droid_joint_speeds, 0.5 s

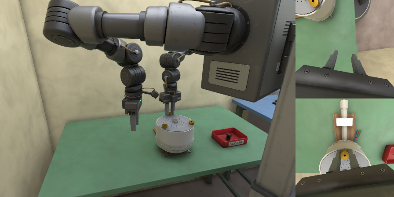R joints 83 -5 -110 93 -71 -8 21, 416 24 177, 0 0 -100, -21 -98 0, 24. L joints 97 47 -125 138 -66 -17 -141, 341 307 234, 0 0 -100, -69 72 0, 42. Torso joints 913. Base. Camera -210 676 596, 73 -58 -35, -62 -78 0

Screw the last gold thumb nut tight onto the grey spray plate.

[-0.01, 0.01, 0.01, 0.00, -0.01, -0.01, 2.00, 1.00, 0.00, 0.00, 0.00, 0.00, 0.00, 0.00, 0.00, 0.62, 0.000, 0.000, 0.000, 0.000]
